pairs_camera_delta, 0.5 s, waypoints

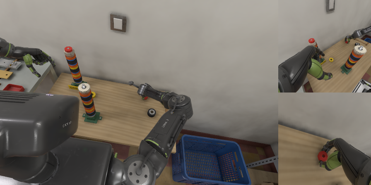R 46 29 1059, -12 59 80, 53 -64 56, 34, tips 15 21 124, 24 70 125, 6 70 125, -9 40 60, -20 39 54. L -444 -111 683, 33 73 60, -45 68 -58, 48, tips 15 -4 125, 15 -90 126, 6 -43 74, -10 -41 66, -22 -39 59. Base. Camera 868, 13 -60 -79

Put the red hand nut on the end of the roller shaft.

R: position x=+0 y=-10 z=-17 rotation rx=+0.4 ry=-2.2 rz=-3.1 grip=-15 thumb thumb_x=+1 thumb_y=+15 thumb_z=-3 index index_x=-1 index_y=-7 index_z=-2 middle middle_x=+0 middle_y=-7 middle_z=-2 ring ring_x=+0 ring_y=+1 ring_z=-2 little little_x=+0 little_y=+0 little_z=-2 | L: position x=+0 y=+0 z=+0 grip=-1 thumb thumb_x=+0 thumb_y=+0 thumb_z=+0 index index_x=+0 index_y=-1 index_z=+0 middle middle_x=+0 middle_y=+0 middle_z=-1 little little_x=+1 little_y=+0 little_z=+0
